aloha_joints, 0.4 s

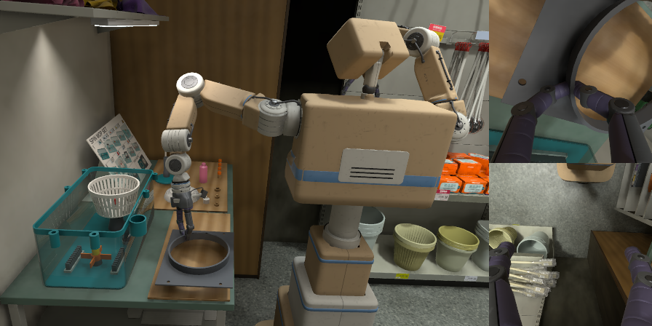R joints 155 -12 -144 65 -68 83 59, 390 -119 474, 0 0 -100, 0 100 0, 126, tips 0 -74 146, 0 74 147. L joints 111 55 112 121 39 1 132, -52 530 71, -22 -13 -97, -82 -51 26, 0, tips 0 7 145, 0 -6 145. Torso joints 522. Base. Camera -1015 431 711, 93 -7 -37, -4 -100 7
[1.946, 0.961, 1.947, 2.120, 0.687, 0.020, 2.300, 0.00, 0.000, 0.007, 0.145, 0.000, -0.006, 0.145, 2.705, -0.207, -2.514, 1.130, -1.195, 1.455, 1.026, 1.00, 0.000, -0.074, 0.146, 0.000, 0.074, 0.147, 0.522, 0.000, 0.000, 0.000]

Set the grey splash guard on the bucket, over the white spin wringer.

[2.027, 0.849, 1.686, 2.206, 0.832, 0.146, 2.228, 0.00, 0.000, -0.025, 0.121, 0.000, 0.038, 0.108, 2.705, -0.206, -2.513, 1.130, -1.196, 1.454, 1.026, 1.00, 0.000, -0.074, 0.146, 0.000, 0.074, 0.147, 0.522, 0.000, 0.000, 0.000]
